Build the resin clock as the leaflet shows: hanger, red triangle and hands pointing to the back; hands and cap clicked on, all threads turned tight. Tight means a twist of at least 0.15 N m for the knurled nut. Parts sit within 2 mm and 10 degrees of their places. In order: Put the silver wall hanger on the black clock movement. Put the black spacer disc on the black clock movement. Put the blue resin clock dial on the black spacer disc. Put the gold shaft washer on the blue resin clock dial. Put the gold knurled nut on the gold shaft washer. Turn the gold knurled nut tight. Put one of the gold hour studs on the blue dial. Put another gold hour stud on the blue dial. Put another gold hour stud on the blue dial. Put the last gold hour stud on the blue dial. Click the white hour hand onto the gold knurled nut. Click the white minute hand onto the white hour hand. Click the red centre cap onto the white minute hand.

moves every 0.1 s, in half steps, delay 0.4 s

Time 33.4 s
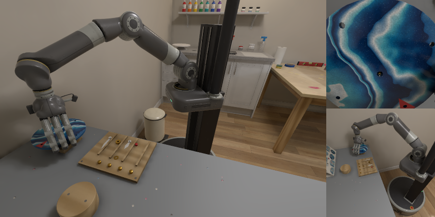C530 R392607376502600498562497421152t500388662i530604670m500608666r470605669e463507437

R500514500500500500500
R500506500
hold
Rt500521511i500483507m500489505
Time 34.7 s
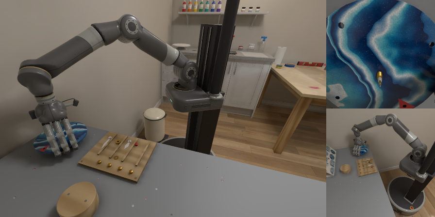C530 R392612376503600498562497421152t500386661i530605669m500609666r470606669e462509437

R500486500i500508494r500508494
R500468500m500502499
R502452500
R502450500
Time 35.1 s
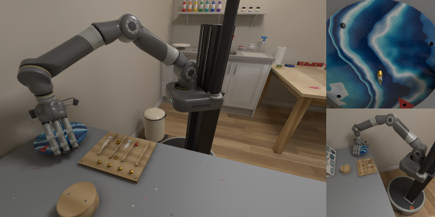C530 R392611376503600498562497421152t500383658i530613664m500616662r470614664e462508437

R500460500
R498478500
hold
hold
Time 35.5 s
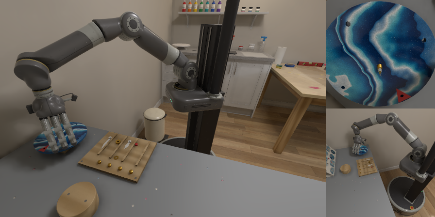C530 R392603376502600498562497421152t500381656i530617661m500619660r470617661e464505437

hold
hold
Rt500501501m500498501r500502499
Rt500507507i500503499m500492506r500503499
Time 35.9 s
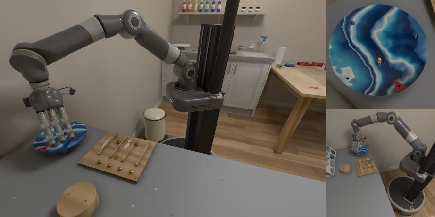C530 R392599376502600498562497421152t500381656i530617661m500619660r470617661e465505437

Rt500517514i500501500m500482512r500501500
Rt500524518i500502500m500477515r500503499
Rt500522514i500505497m500480512r500501500
Rt500514509r500502499
Rm500494503r500503498
hold
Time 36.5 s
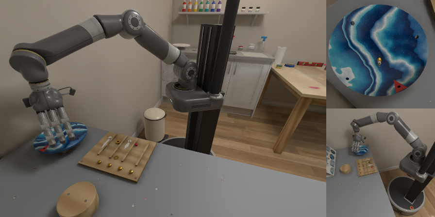C530 R392599376503600498562497421152t500390664i530619660m500607669r470620660e465505437

hold
R504494499500502500500t500509500m500491500
R511490496500508500500t500512500m500488500
R536486485498528498500t500510499m500489500
